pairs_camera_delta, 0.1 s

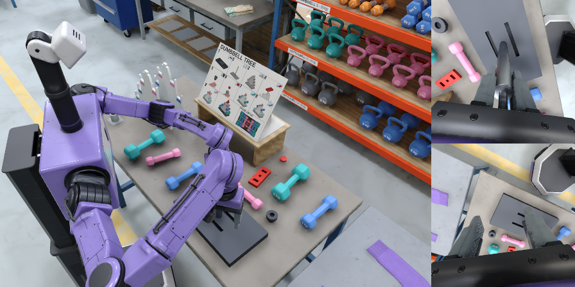R 21 206 907, 1 72 69, -97 -17 20, 66. L 12 131 1193, 1 72 70, -99 8 -7, 26. Base. Camera 1181, -1 -72 -70

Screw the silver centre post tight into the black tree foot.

R: position x=+1 y=+0 z=+0 | L: position x=+0 y=+0 z=+0 grip=+15 | base forward=+0 left=+0 turn_left=+0.0
